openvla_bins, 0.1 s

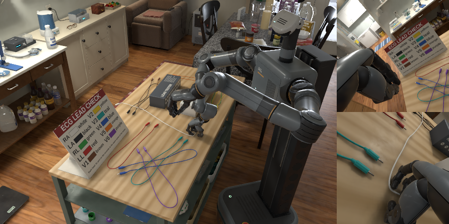R 163 139 1775, 16 85 51, -74 -24 63, 11, tips 17 27 108, 26 66 109, 6 44 75, -13 40 66. L 36 -2 1237, -18 78 61, 94 32 -13, 0, tips 16 -42 122, 24 -52 125, 6 -51 124, -13 -52 121. Base. Camera 1129, 0 -82 -57

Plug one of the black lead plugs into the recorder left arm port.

134 133 121 128 128 128 30 128 128 128 128 128 128 128 128 128 128 128 128 128 128 128 128 128 128 0 128 128 128 128 128 128 128 128 128 128 128 128 128 128 128
